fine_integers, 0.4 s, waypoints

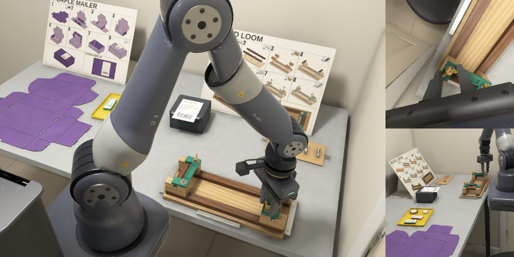R 267 -317 95, 0 1 -100, 70 71 1, 30. Base. Camera -317 -341 789, 72 28 -64, 38 -92 2
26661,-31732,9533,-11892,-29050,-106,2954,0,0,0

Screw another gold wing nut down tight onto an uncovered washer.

26588,-31796,9500,-5636,-30860,-93,4454,4,10,1
